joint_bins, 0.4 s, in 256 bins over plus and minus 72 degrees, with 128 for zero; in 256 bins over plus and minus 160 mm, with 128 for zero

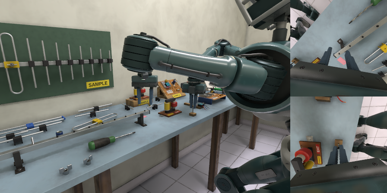R joints 113 29 -113 121 -78 71 -11, 353 -82 56, 0 -1 -100, -99 -13 0, 8. L joints 107 40 -100 97 102 -89 -7, 476 174 118, 1 0 -100, 89 45 1, 43. Torso joints 244. Base. Camera 4 739 323, 62 -75 -24, -77 -64 -2

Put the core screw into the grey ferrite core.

139 127 141 113 148 144 116 0 128 128 128 128 128 128 128 99 127 128 128 128
